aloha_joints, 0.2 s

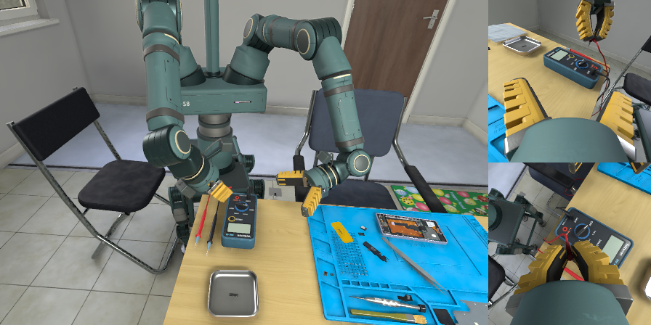R joints -12 71 -24 62 38 70 48, 641 -43 841, -26 53 -81, 90 43 -1, 8. L joints 5 74 -26 72 84 79 33, 654 129 813, 19 -93 -31, -98 -21 0, 87. Torso joints 95. Camera 1156 -97 1272, -81 17 -56, 18 98 4
[0.080, 1.293, -0.459, 1.253, 1.466, 1.382, 0.569, 1.00, -0.209, 1.247, -0.425, 1.084, 0.672, 1.228, 0.832, 0.09, 0.095]

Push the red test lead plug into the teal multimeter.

[0.080, 1.294, -0.459, 1.252, 1.466, 1.382, 0.569, 0.99, -0.212, 1.254, -0.408, 1.082, 0.633, 1.268, 0.758, 0.09, 0.095]
